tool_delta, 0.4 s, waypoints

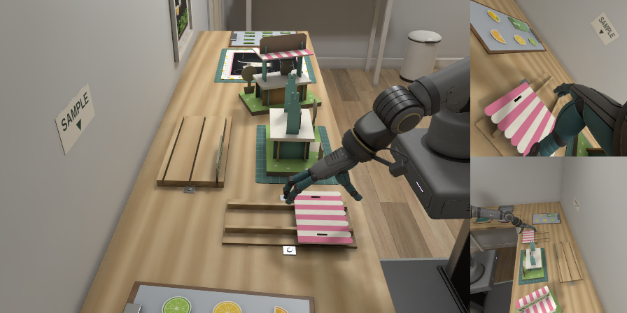R 159 503 613, 0 100 5, -100 0 -2, 81, tips 13 -26 94, 18 105 94, 3 106 95. Base. Camera 1385, -1 55 84, 100 1 0

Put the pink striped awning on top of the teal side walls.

R502500506500500500500t499500500i500499500m500500500 B500500500
